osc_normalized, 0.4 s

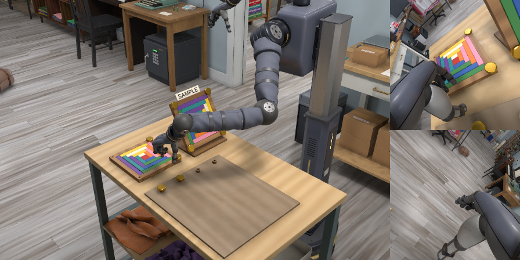R 438 56 391, 0 0 -100, 100 0 0, 96, tips 15 -12 123, 21 106 124, 4 106 125, -13 107 122, -28 104 102. L 192 697 84, 1 0 -100, -100 4 -1, 29, tips 15 -16 124, 15 -78 126, 6 -44 74, -10 -40 66, -22 -40 59. Base. Camera -774 1639 992, 57 -65 -51, -76 -65 -2

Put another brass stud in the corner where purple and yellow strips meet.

[0.000, 0.000, 0.000, 0.000, 0.000, 0.000, -1.00, 0.000, 0.000, 0.000, 0.000, 0.000, 0.000, 0.000, 0.000, 0.000, 0.000, 0.000, 0.000, 0.000, 0.000, 0.000, -0.375, 0.044, 0.063, 0.006, -0.001, -0.037, 0.40, 0.000, 0.000, 0.000, 0.000, 0.000, 0.000, 0.000, 0.000, 0.000, 0.000, 0.000, 0.000, 0.000, 0.000, 0.000, 0.000, 0.000, 0.000]
